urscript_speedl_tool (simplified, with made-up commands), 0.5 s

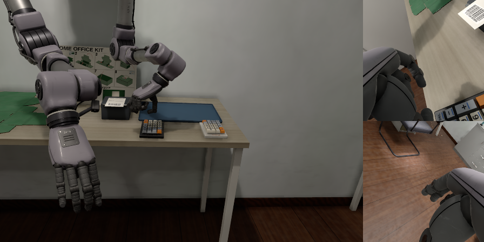R -189 367 489, 0 100 0, 57 0 -82, 96, tips 15 -12 123, 26 105 124, 5 106 125, -16 106 122, -40 102 103. L -124 371 960, 0 100 -2, 98 0 22, 19, tips 16 -23 109, 23 -70 110, 5 -43 74, -11 -40 66, -27 -37 60. Base. Camera 460, 2 38 93, 100 -6 0

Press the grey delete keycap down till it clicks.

right: speedl(in_tool([0.000, 0.000, 0.000, 0.00, 0.00, 0.00]), a=5)
right: rq_move(0)
right: set_thumb([0.000, 0.000, 0.000])
right: set_index([0.000, 0.000, 0.000])
right: set_middle([0.000, 0.000, 0.000])
right: set_ring([0.000, 0.000, 0.000])
right: set_little([0.000, 0.000, 0.000])
left: speedl(in_tool([0.055, -0.022, -0.020, -0.02, 0.01, 0.00]), a=5)
left: rq_move(169)
left: set_thumb([0.000, 0.013, 0.002])
left: set_index([0.001, -0.013, 0.004])
left: set_middle([0.000, 0.000, 0.000])
left: set_ring([0.000, 0.000, 0.000])
left: set_little([0.000, 0.000, 0.000])
set_base([0.000, 0.000, 0.000])
